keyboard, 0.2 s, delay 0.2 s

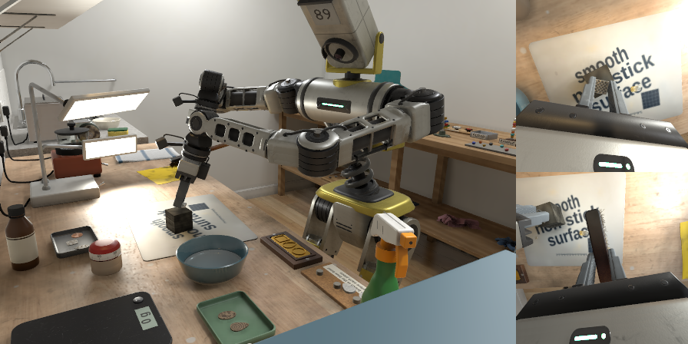R -181 285 1152, -24 96 -17, -59 -1 81, 24. L -198 363 970, -34 94 1, 1 0 100, 24. Base. Camera 1324, 0 29 96, 100 0 0

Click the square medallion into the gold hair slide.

R> x24 L> d40 r5 s14 q5 x24
